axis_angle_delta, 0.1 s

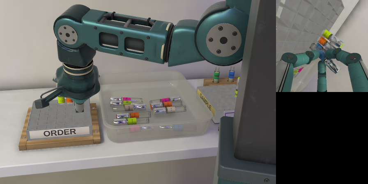R 217 453 80, 71 37 -60, 54 27 80, 16, tips 0 -15 151, 15 8 151, -15 9 151. Base. Camera -459 135 427, 88 21 -43, 24 -97 1

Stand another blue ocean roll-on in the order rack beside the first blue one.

position: 0.0 0.0 -0.6; rotation: -0.84 -0.27 0.48 0.1; gripper: 1.3; thumb: 0.0 -0.2 0.0; index: -0.2 -0.1 -0.1; middle: 0.2 -0.1 -0.1
